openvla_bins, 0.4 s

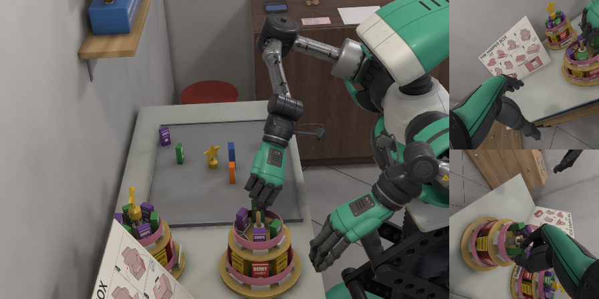R 78 119 1292, -37 76 54, 2 59 -81, 4, tips 19 32 125, 19 60 125, 6 44 74, -10 40 66, -21 39 60. L 221 185 1028, 6 82 57, 99 -13 8, 96, tips 15 12 123, 21 -106 124, 4 -106 125, -13 -107 122, -28 -104 102. Base. Camera 1009, -6 -82 -57

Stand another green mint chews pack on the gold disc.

128 129 129 128 128 128 0 128 128 128 128 128 128 128 128 128 128 128 128 128 128 128 128 128 128 128 128 128 255 128 128 128 128 128 128 128 128 128 128 128 128 128 128 128 128 128 128
